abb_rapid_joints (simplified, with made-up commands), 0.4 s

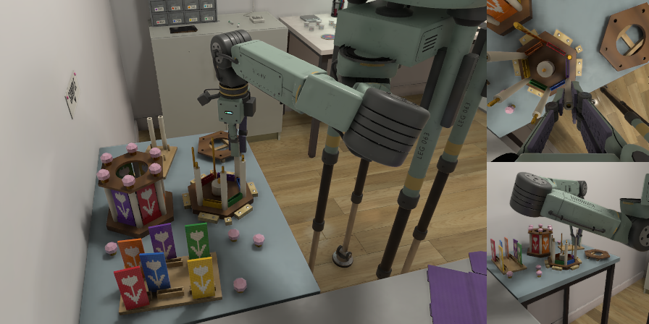R joints -42 106 71 136 64 91 -40, 488 -155 123, -2 0 -100, -83 -55 2, 10. Torso joints 619. Base. Camera 958 420 617, -53 -61 -59, -76 66 -1
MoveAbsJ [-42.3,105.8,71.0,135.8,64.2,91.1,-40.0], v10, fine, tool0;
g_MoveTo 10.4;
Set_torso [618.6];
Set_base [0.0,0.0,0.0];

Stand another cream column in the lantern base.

MoveAbsJ [-42.6,105.0,72.5,137.0,66.1,90.0,-40.3], v30, fine, tool0;
g_MoveTo 0.0;
